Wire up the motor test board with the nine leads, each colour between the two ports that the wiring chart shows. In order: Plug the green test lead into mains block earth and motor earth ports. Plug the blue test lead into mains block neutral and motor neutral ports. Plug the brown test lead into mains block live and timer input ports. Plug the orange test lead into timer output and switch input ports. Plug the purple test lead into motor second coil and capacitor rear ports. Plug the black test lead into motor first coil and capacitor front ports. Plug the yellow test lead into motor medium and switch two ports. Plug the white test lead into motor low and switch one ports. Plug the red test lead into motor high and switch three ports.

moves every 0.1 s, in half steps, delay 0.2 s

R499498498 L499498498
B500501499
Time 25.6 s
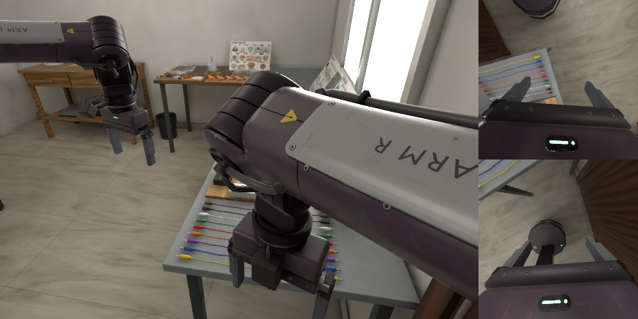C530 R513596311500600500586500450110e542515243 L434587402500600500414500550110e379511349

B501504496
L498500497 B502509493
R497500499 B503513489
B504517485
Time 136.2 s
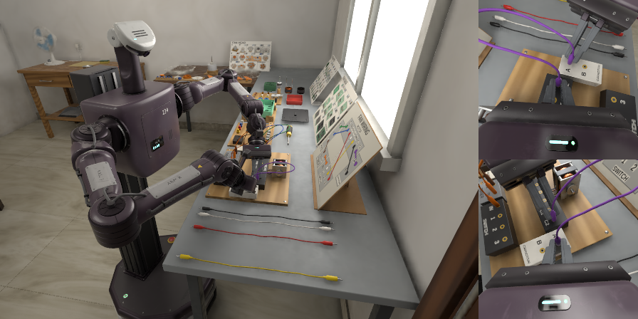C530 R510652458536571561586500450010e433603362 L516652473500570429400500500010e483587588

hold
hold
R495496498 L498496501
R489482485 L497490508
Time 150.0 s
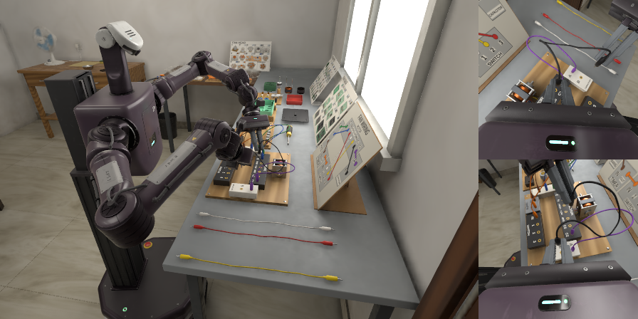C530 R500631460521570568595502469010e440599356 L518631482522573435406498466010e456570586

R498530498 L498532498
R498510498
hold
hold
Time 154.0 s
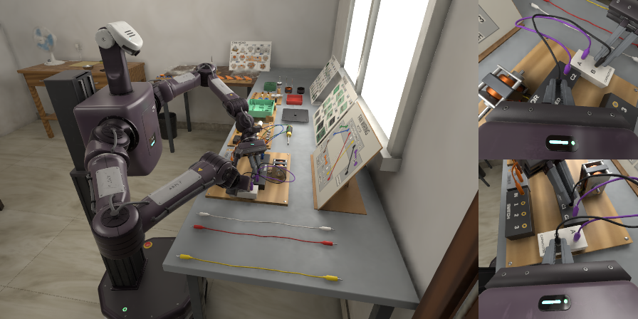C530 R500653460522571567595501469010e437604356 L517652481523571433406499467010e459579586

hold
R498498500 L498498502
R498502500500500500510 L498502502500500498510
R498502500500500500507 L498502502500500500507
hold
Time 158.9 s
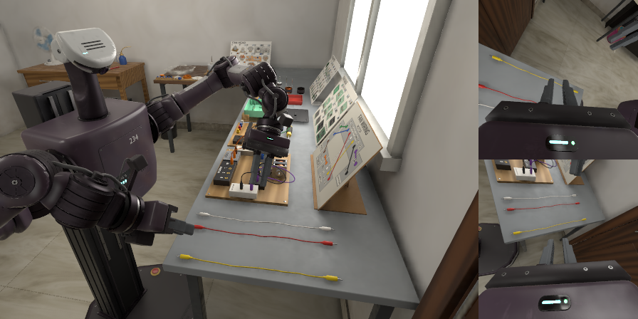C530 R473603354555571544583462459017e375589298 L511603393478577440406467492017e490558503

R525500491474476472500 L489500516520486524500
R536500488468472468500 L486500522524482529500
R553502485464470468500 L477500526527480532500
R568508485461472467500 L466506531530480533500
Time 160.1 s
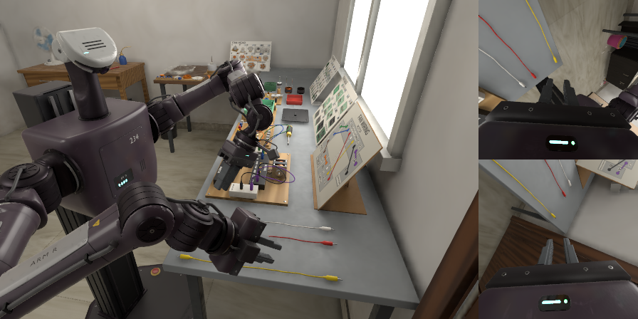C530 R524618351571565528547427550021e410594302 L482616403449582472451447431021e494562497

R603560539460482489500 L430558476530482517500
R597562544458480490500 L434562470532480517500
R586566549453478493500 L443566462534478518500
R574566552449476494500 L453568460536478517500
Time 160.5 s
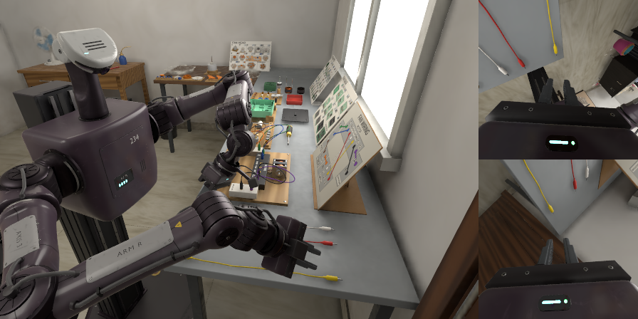C530 R547632359572567519532443576021e430596313 L467630398442579484469460414021e499569486

R554564548448476497500 L467566465536478517500
R537558538449476499500 L478560470535478515500
R520546524453476499500 L486550482534482511500
R508538512461478500500 L492540493527486507500
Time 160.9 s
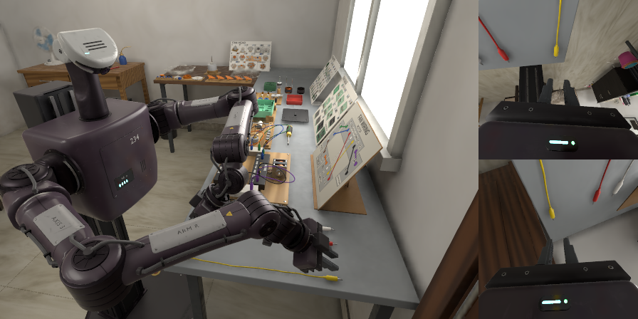C530 R561647369571570506514477596021e445595327 L460644390433574495489483402021e501578469

R500532504472486501500 L497534497520488504500
R497528503483492501500 L498528501512492503500
R498516501491496500500 L499518503
hold
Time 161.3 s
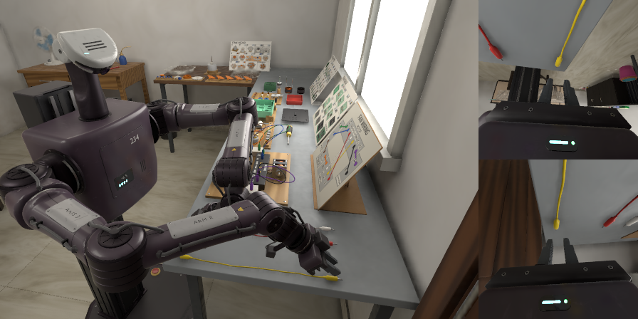C530 R562655370571571499502499600021e448594332 L459652388429571501498499400021e501582462

L498498501500500500500
hold
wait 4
R496498500
hold
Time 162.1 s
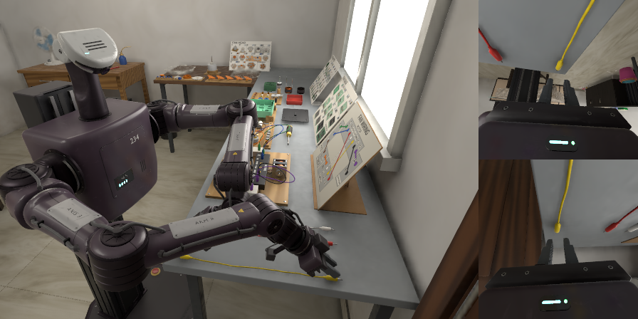C530 R562655370571571498502500600021e448594332 L459653388429571501498500400021e501583462

hold
hold
R499510503 L498514501
R497522503 L496530502
R497528503e503510507 L496538502502500499500
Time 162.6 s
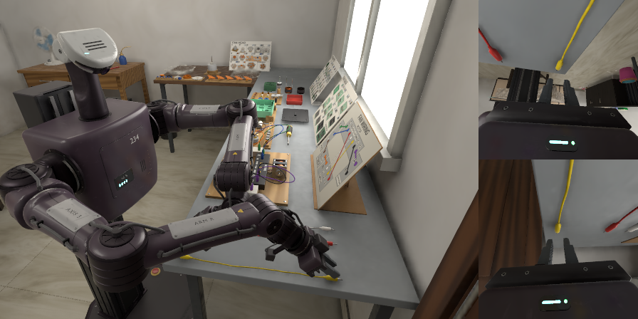C530 R562655370571571498502500600021e448595332 L459653388429571501498499400021e501583462

R498526501e503508507 L498536501
R498520501 L497528499
R496514502 L496520502
R498504501 L498508501
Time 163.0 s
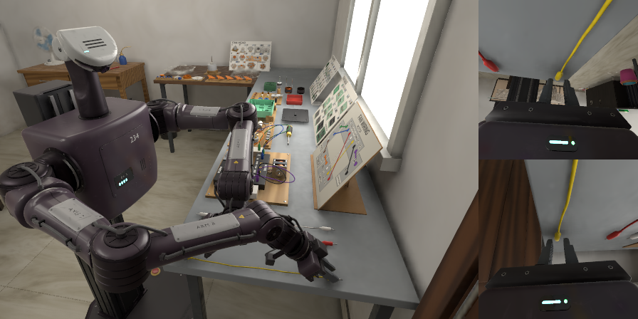C530 R562662370571571498502500600021e448597333 L459661388429571502498500400021e501587460

R498500501 L499502503
hold
R498500501500498500479 L498502501500500500479
hold
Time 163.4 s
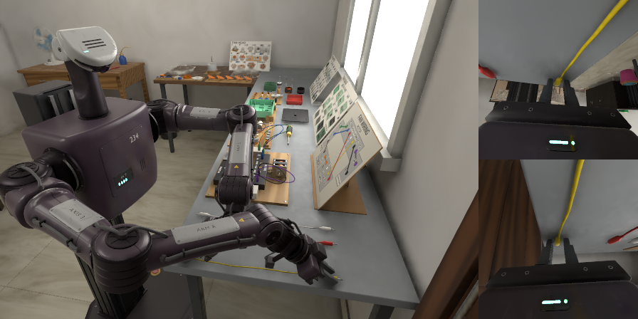C530 R562663370571571498502500600021e448597333 L459663388429571501498500400021e501587460

hold
hold
hold
hold
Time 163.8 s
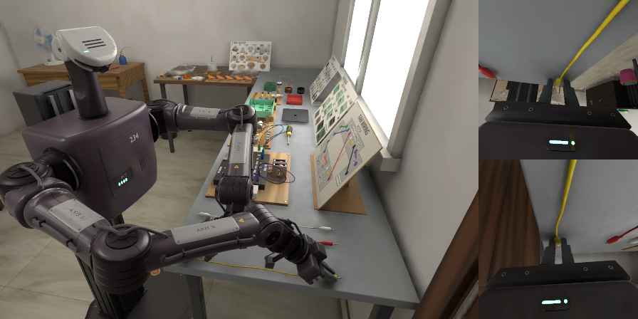C530 R562663371571571499501500600010e448597333 L459663388429570501498500400021e501587460

hold
hold
hold
hold
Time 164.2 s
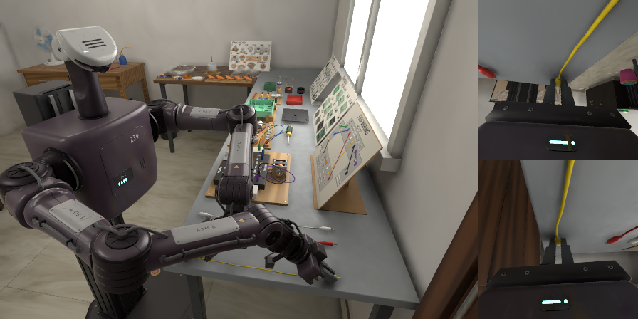C530 R562663371571571499501500600010e448597333 L459663388429570501498500400010e501587460

R497478499512508501500 L497484503491500495500
R496458495524516500500 L498466505481502491500
R494446492536522502500 L502454514470504487500
R486448484545526502500 L506454528464504483500
R479448472549528502500 L513452543462506480500
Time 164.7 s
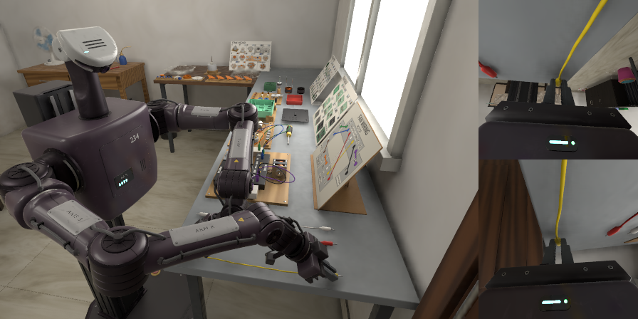C530 R561657369570571502509488599010e446597330 L459658389433574495497490401010e502585469

R470446463550530504500 L521450552462508478500
R459442457551530506500 L531446560463508475500
R448438457552528508500 L542444564466508473500e464472621
R434434460550528508500 L555440565468510473500
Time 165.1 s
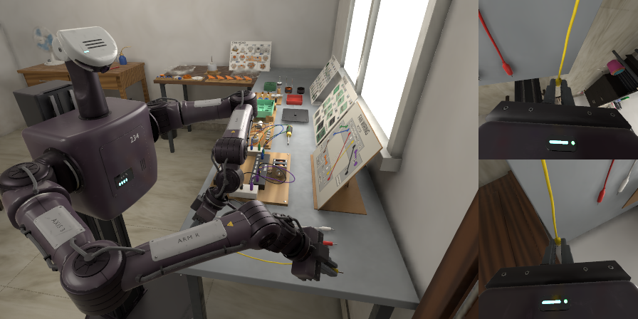C530 R555644361570570514534450580010e438598320 L464646401447580473487460409010e500581495

R420434463549530511500e439498453 L570438563470512472500
R408432475550530513500e434494455 L585436554474514470500
R399430490550528513500e432498460 L598436542475514469500
R392434509549528516500e435498468 L608436526479514468500
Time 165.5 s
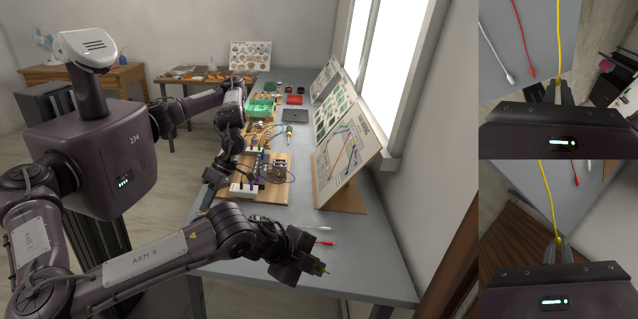C530 R541631354569568523551431551010e423599308 L477634413460582459471446421010e488577519

R391436527547528516500e440498474 L615438512481516467500
R397438548547526516500e452494482 L618440493483516466500
R403442567546526519500e468492488 L615442477486518464500
R418444585546528519500 L611442464488520464500
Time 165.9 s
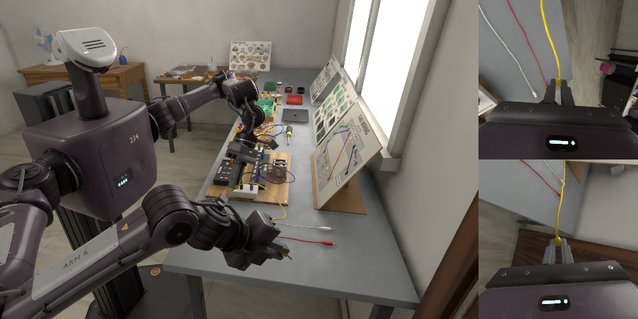C530 R515615358568565534568427505010e409598301 L504619418477582448446445436010e485572521

R432448598547528521500 L604444453491520465500
R453456606547528521500e538476511 L592450446494522463500
R473462611546528523500e556470519 L576456444496524462500
R493472606546528523500e570478528 L559464452499524463500
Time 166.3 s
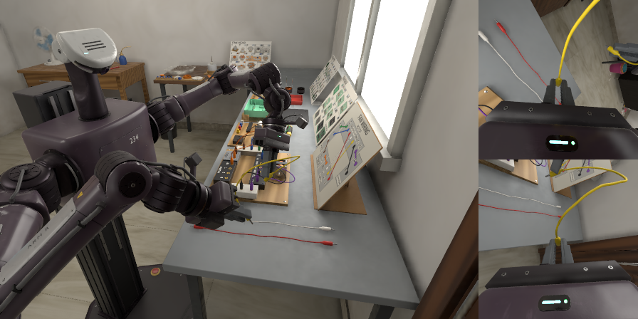C530 R501605375567563540574440471010e411595302 L525608410489583445426456449010e490564508

R508484597546530523500e566476530 L545472458501526462500
R522492582544530524500e558482531 L532482468505528463500e503484468
R529496566544530524500e555498535 L521490478508530464500e495472465
R531498550541530523500 L511496486509530467500
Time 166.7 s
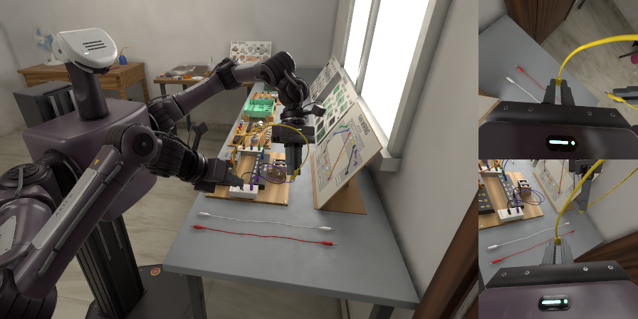C530 R501600397565560546572470438010e425589309 L537601400502584446408480466010e492557498

R529498535537530523500 L506496493510530469500
R525498526531526519500 L502498499508526474500
R519498518524518514500 L499500503506520480500
R509498509514510507500 L497500503504510489500
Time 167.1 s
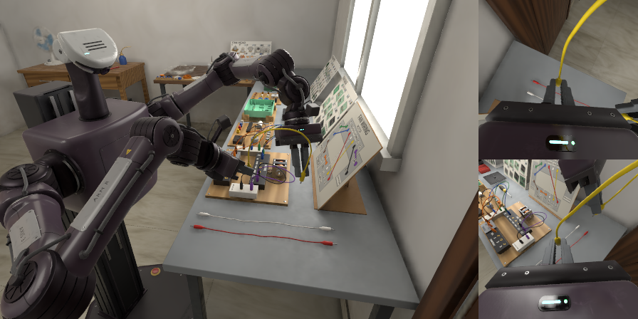C530 R508600407565559549558503419010e433591315 L540600398511586451401505488010e490552495

L498498501
R497498499500500500500
hold
hold
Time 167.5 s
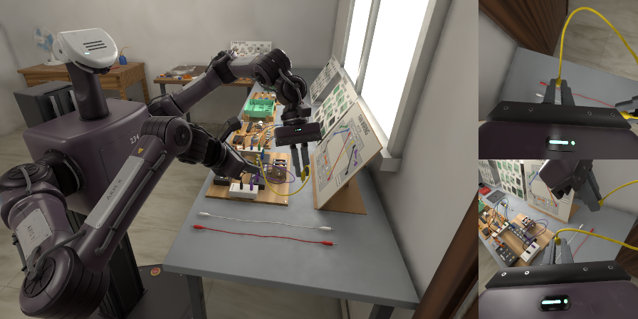C530 R510600409565557549552513416010e435592316 L541600398513587452401512494010e489551495

hold
hold
L496498500
hold
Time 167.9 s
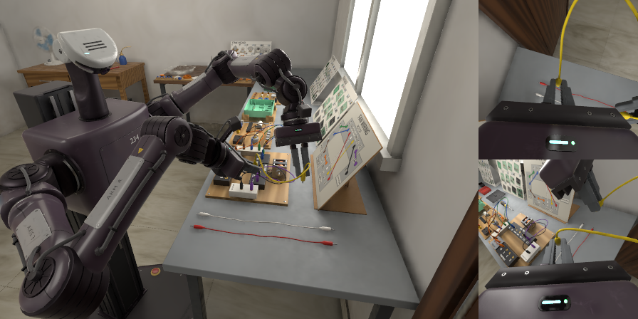C530 R510600409565558549552513416010e435592316 L541600398513587452401512494010e489551495

hold
hold
B498501504
B493505515
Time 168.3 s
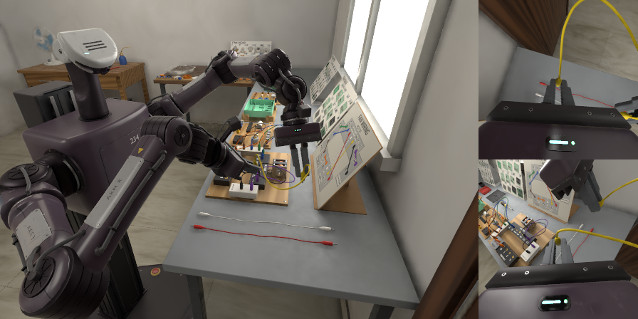C530 R510600409565558549552513416010e435592316 L540600398513587452401512494010e489551495

B486509531
B480514545
B474517557
R496498508 B470519564
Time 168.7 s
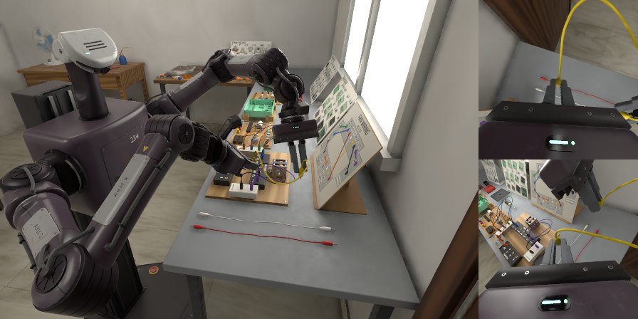C530 R509600420562557554558514420010e441592326 L540601411516587453401512488010e480551509

B469519568
B470519566
B473517561
B477515551
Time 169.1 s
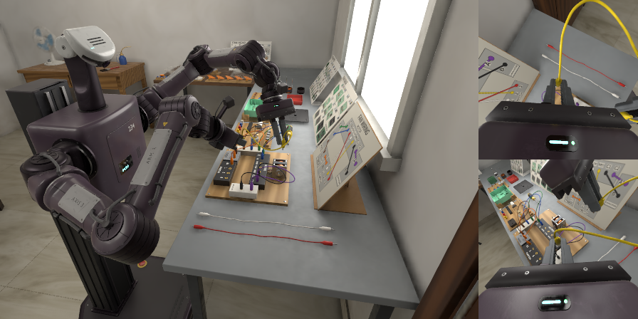C530 R499600457550558565573513432010e451592351 L531600455525586457406512468010e452551538

B483511539
B490507524
hold
hold
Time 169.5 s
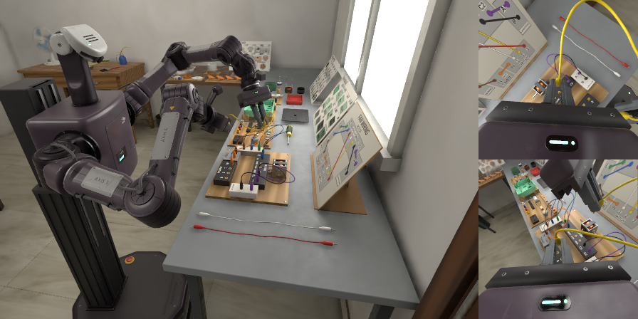C530 R487600482540558571582513444010e455592366 L518600485532586461412512455010e434551552

hold
L496498500
hold
hold
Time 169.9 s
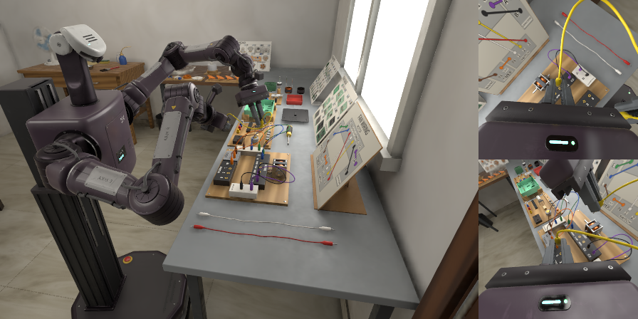C530 R488600481540558572582513444010e455592366 L520601484531587461412512455010e434551552

hold
hold
hold
hold
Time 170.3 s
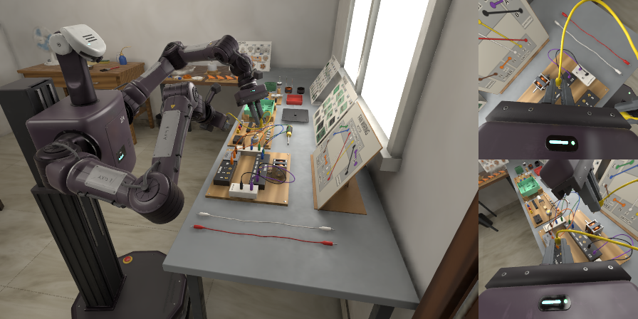C530 R487600482540558571582513444010e455592367 L519600485532587461412512455010e434551552

hold
hold
hold
R498532502 L498532502
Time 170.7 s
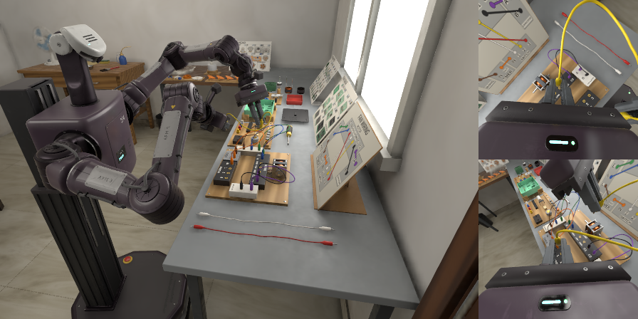C530 R487600482540558571582513444010e455592367 L519601484531587461412512455010e434551552

R498568508496500500500 L498568508496500500500
R498596518486500498500 L498596516480500498500
R498610524476500498500 L498606524464500498500
R496610524474502498500 L496606524460502498500
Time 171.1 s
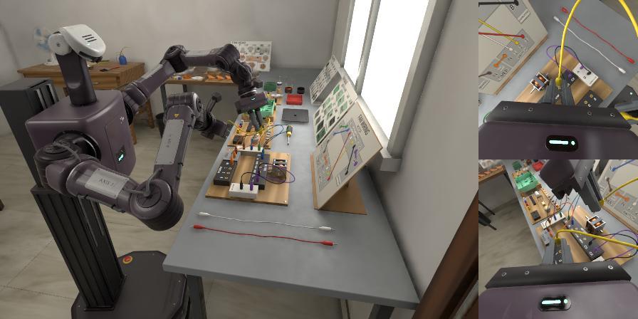C530 R487613483540561569582510444010e456597368 L519614486532584456412510454010e433560559

R496598514478502498500 L496596516466502496500
R496578502486500500500e502520516 L496578504480500498500
R496558496e496522500 L496556496
R498530494e496514494 L498530494
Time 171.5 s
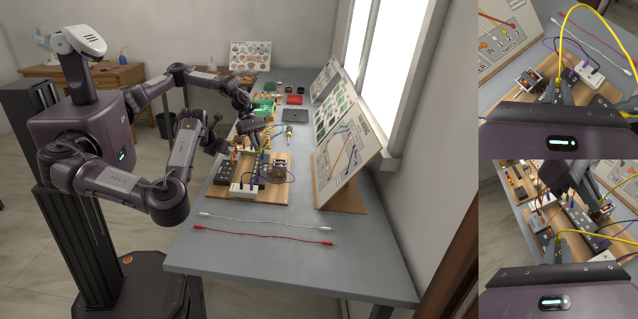C530 R487637488541571557582500442010e458602375 L519636490532571437411499454010e429577570

R498508496
hold
hold
hold
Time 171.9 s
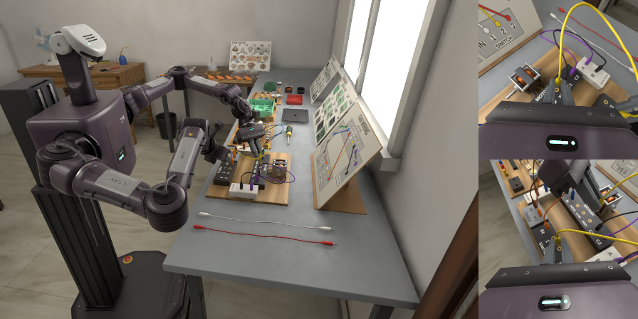C530 R487640487540571558582500442010e457604374 L519639489532571437411500454010e429579570

R498498498
hold
hold
R498516498 L496516498500500498500
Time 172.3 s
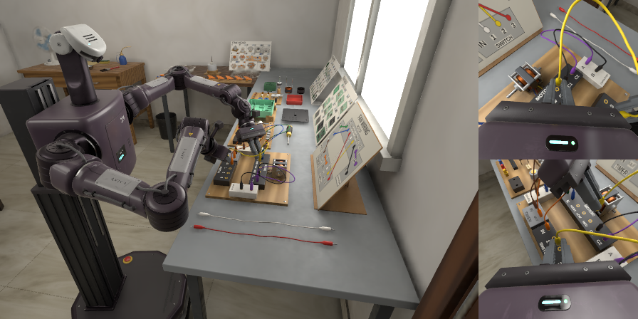C530 R487639487540571558582500442010e457604374 L519639490532571437411500454010e429579570

R498534498500500498500 L496534498
R498536498 L498536498
R498526496 L498526498
R498518496 L498518498
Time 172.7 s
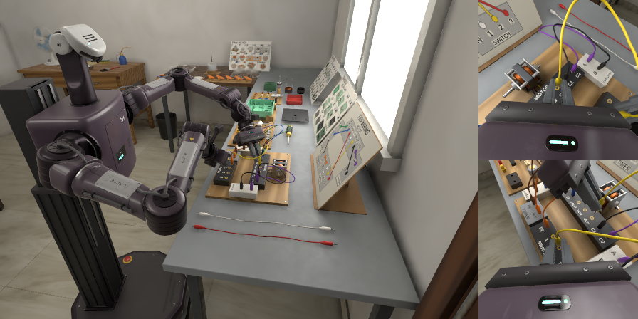C530 R487645487541571558582500442010e456607373 L519645490533571437411500454010e430581570

R498512498 L498512498
R498512498 L498510498
R498510498 L498510498
R498508500 L498510498
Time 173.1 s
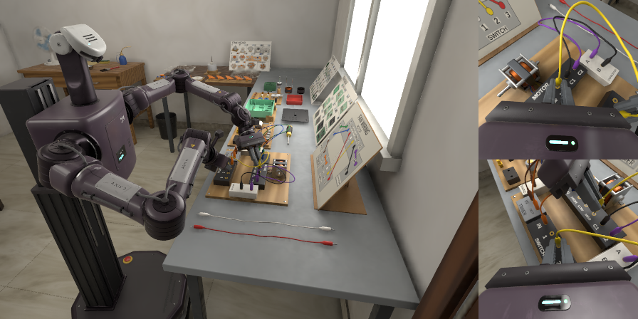C530 R487649487541571557582499442010e455609372 L519648489533571437411500454010e430582570

R498510498 L498510498
Le508498492
hold
hold
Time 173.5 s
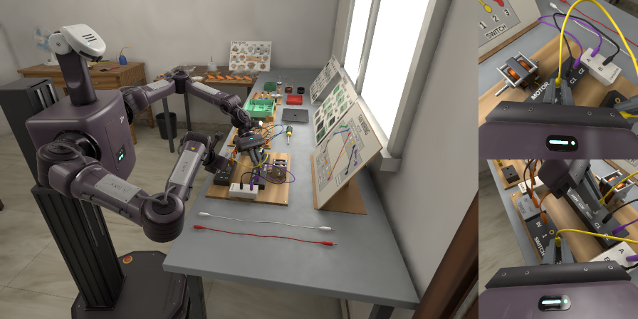C530 R487650487541570558582499442010e455610372 L519650489533570437411501454010e430582570

hold
R500510498 L498510500
R500514498 L498512498
R500516498 L498516498
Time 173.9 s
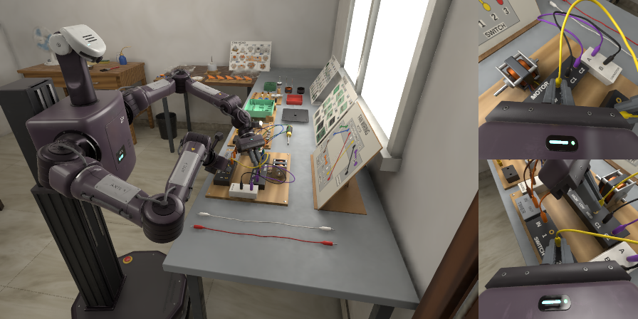C530 R487651487541570558582500442010e455611372 L519651489533570437411500454010e431582569

R500520498 L498522498
R500524498 L498526498
R500526498 L500528498
R500520498
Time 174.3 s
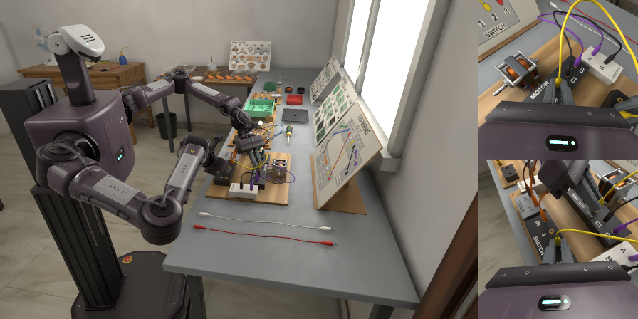C530 R487653487542569558582499442010e454612371 L519652489534570437411501454010e431583569

hold
hold
R500506498 L498508498
R500496498 L498496498
R498494498 L498494498
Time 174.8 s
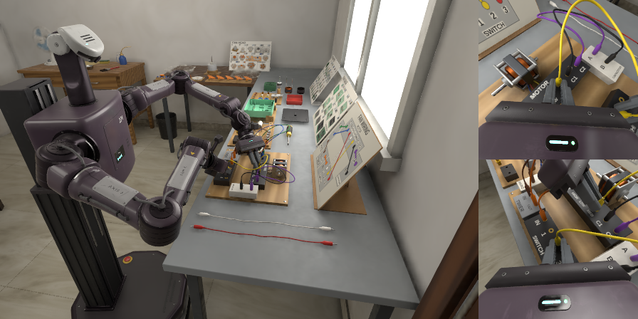C530 R487653487542570558582500442010e454612371 L519652489534570436411500454010e431584569

hold
hold
hold
R498498498 L498498500
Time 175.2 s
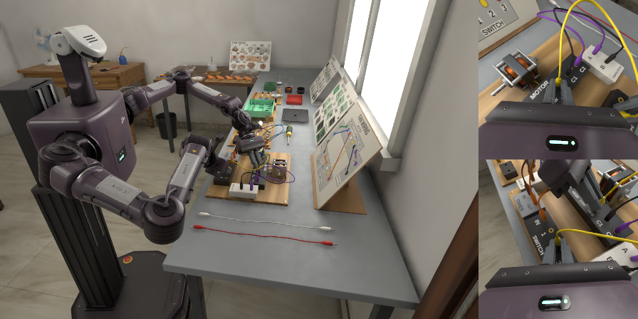C530 R487653487541571558582500442010e455612372 L519652489533571437411500454010e431583569

R498502498502500498510 L498500500498500500510
R498502498502500500507e498498498 L498502498500500500507
R500502498500500500500e502492498 L498502498
Re500500502
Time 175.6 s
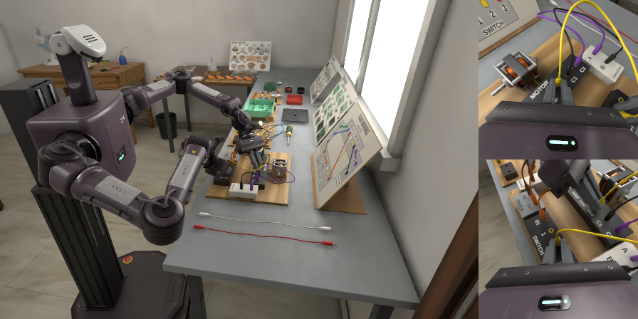C530 R487653487541570558582500442010e454612372 L519652489533570437411500454011e431583569

hold
hold
R494496496 L496496500
R486482484 L494488506
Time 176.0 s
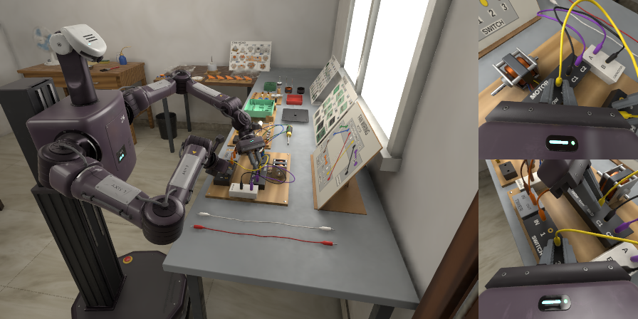C530 R487653487541570558582500442017e454612372 L519653489533571437411500454017e431583569

R478462468 L490478516
R466436454 L484458524
R458414446e494450466 L480438530
R460398446e496438466 L480416530
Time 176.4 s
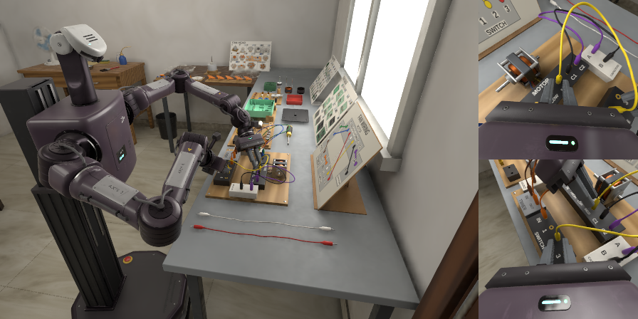C530 R483645481541570558582500442017e453608367 L517648493533571437411500453017e427582572

R466390454498498498500e496418474 L484400526500500502500
R478392470490490490500e500390488 L490386514496498514500
R490398486480480478500e496374498 L494380506494494526500
R496408494474472470500e488380506 L498386500494492534500
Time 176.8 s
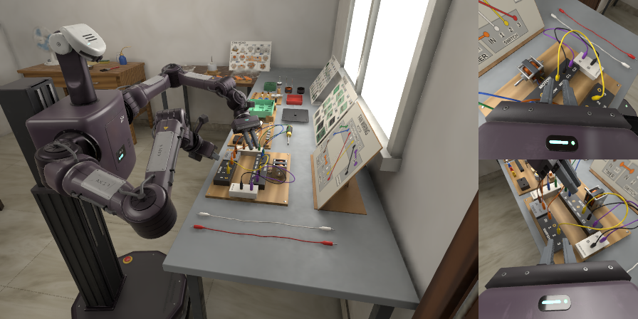C530 R476620471543571557584492447017e452589361 L514623499529571436412493452017e422575574

R498418498472470468500e482396510 L500398498494492538500
R498440498474472472500e482424512 L498424496496494536500
R498462498478476478500e484448508 L498452494500494530500
R498482498488486486500e490472504 L498476496500496518500
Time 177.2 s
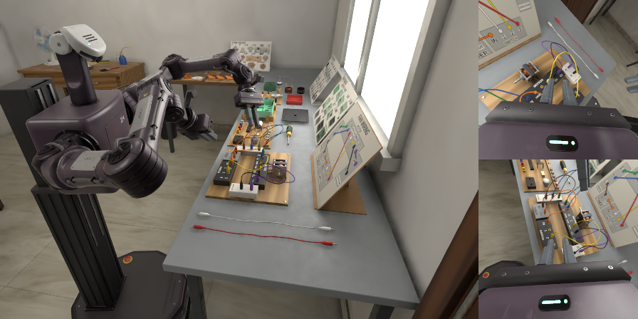C530 R476605471546571553588466468017e449567363 L514605499515574435419471449017e428564566

hold
hold
hold
B502502496
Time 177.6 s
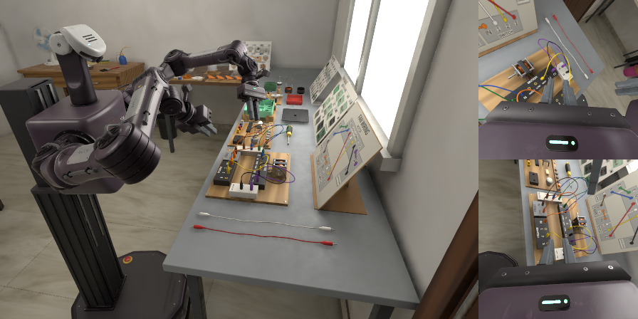C530 R476603471548571552588459475017e448563363 L514602499510575435423465447017e431561562

B507507485
B513514469
B520521454
R502502502 B526527443
